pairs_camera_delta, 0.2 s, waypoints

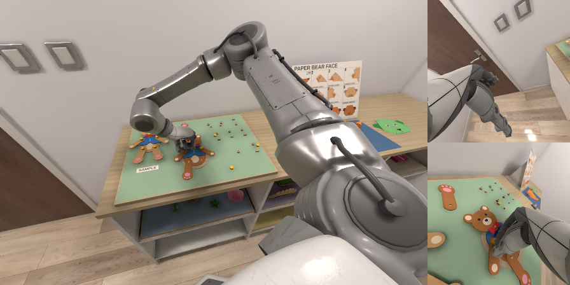R -115 31 652, 0 74 68, 88 -31 35, 0, tips 19 44 121, 20 56 122, 7 47 73, -10 44 65. L -594 40 200, 0 74 67, 58 55 -61, 104, tips 9 10 133, 25 -112 135, 6 -113 135, -11 -113 131. Base. Head -35 42. Camera 500, 0 -74 -67

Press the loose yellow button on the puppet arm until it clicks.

R: position x=+1 y=+8 z=+6 rotation rx=-0.6 ry=+0.1 rz=-0.1 thumb thumb_x=+4 thumb_y=+17 thumb_z=-7 index index_x=+3 index_y=-16 index_z=-9 middle middle_x=+0 middle_y=+1 middle_z=-1 ring ring_x=+0 ring_y=+1 ring_z=-1 | L: position x=+0 y=+0 z=+1 rotation rx=-0.1 ry=+0.0 rz=+0.0 | base forward=+0 left=+0 turn_left=+0.0
